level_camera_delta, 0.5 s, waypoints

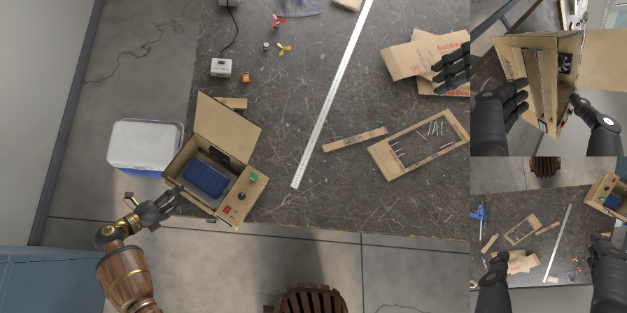R 433 462 284, 0 100 0, -100 0 8, 126, tips 0 -75 145, 23 74 147, 0 74 147, -23 74 147. L -188 968 167, 65 50 57, 37 -87 33, 67, tips 0 43 145, 23 -40 147, 0 -41 147, -23 -40 147. Camera 1117, 0 95 30, 100 0 0

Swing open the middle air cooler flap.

R501500499500500500500 L495498492506500494499t500501500i500499500m500501500
